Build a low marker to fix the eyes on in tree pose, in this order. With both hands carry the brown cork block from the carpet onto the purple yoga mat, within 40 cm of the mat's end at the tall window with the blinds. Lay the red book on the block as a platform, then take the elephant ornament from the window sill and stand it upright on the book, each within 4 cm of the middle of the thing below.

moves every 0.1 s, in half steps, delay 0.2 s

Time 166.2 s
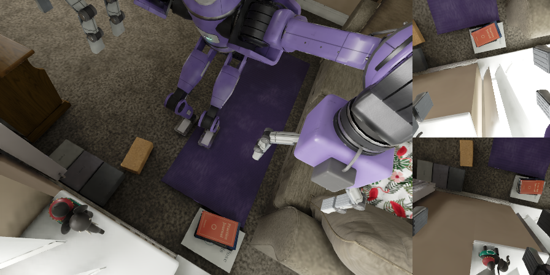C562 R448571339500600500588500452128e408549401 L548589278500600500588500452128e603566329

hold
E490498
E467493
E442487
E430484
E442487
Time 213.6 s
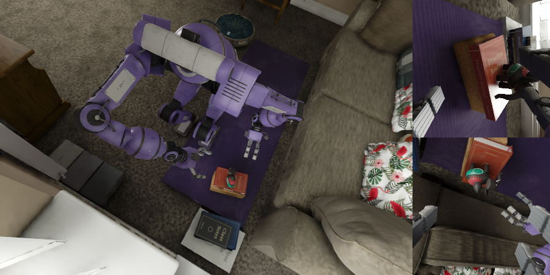C562 R528765343571571501508490599112e422664346 L609817382480556419487417446105e633707397

R500500500
hold
hold
hold
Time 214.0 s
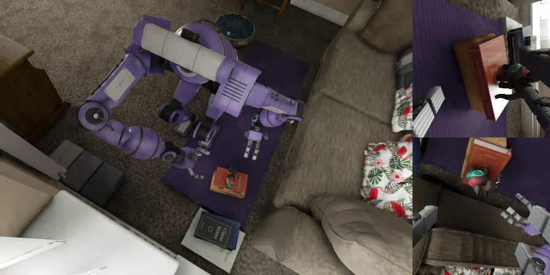C562 R527764343571571502507490599112e422663346 L609817382481556419487417446105e633707397

hold
hold
hold
hold
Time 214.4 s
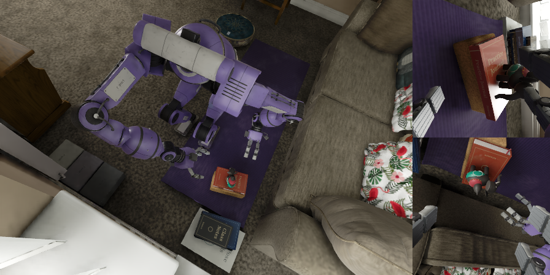C562 R527764343570571502507490599112e422663346 L609817382481556419487417446105e633707397

hold
hold
hold
hold
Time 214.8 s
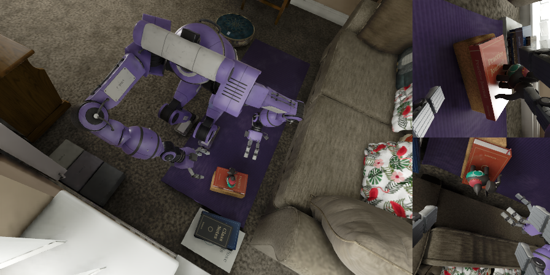C562 R527764343570571502507490599112e422663346 L609817382481556419487417446105e633707397

hold
hold
hold
hold
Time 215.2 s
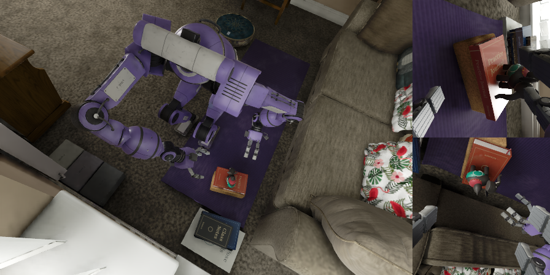C562 R527764343570571502507490599112e422663346 L609817382481556419487417446105e633707397

done
